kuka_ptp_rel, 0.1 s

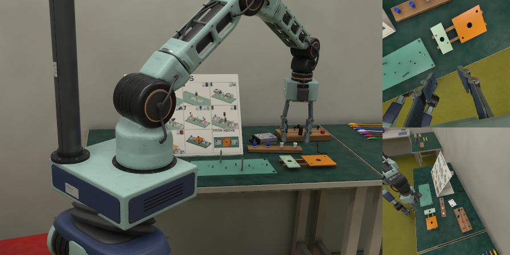R joints 8 47 4 75 -4 58 -43, 627 -52 141, -1 0 -100, 65 -76 0, 58. Torso joints 334. Base. Camera -653 -756 649, 70 63 -33, 68 -74 3

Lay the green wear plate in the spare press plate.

PTP_REL {A1 -1.03, A2 3.68, A3 0.53, A4 -5.54, A5 -0.58, A6 1.86, A7 -1.18}
